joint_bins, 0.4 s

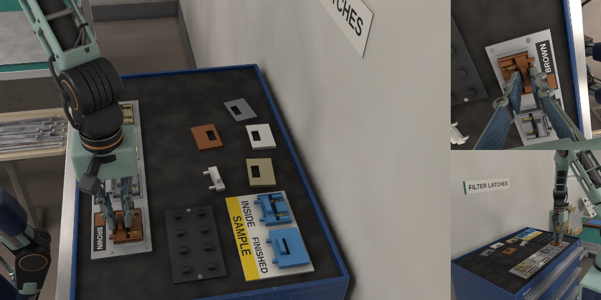R joints 1 30 -42 115 29 45 30, 388 -249 42, 1 0 -100, -100 0 -1, 16. Torso joints 434. Camera 454 -837 716, 15 73 -67, 98 -18 2

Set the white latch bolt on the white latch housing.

126 125 125 127 125 131 130 29 128
